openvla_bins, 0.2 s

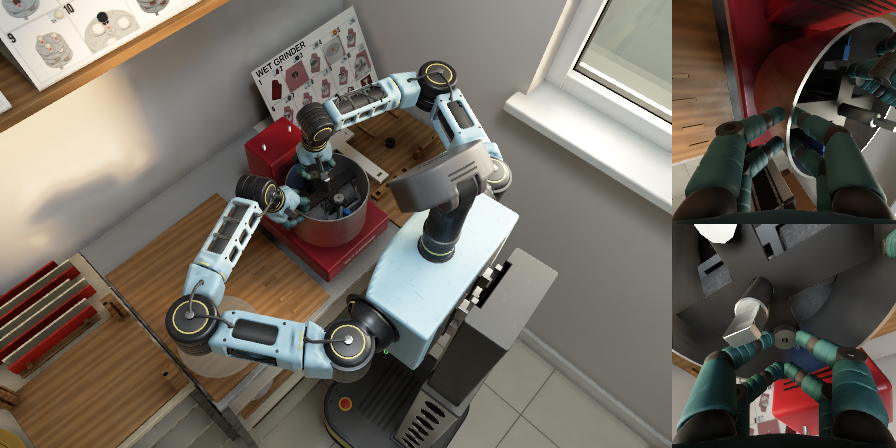R -60 -145 1366, -6 36 93, -96 25 -16, 18, tips 19 -16 130, 19 18 131, -19 6 127, -19 -6 127. L -97 -30 1305, 31 17 93, 62 -78 -6, 0, tips 19 8 131, 19 -6 130, -19 -7 130, -19 7 130. Base. Camera 1311, 1 -52 -85

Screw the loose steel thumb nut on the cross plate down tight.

129 128 128 127 144 153 46 128 120 130 128 140 132 128 135 130 128 121 130 128 128 128 128 128 128 0 128 128 128 128 128 128 128 128 128 128 128 128 128 128 128
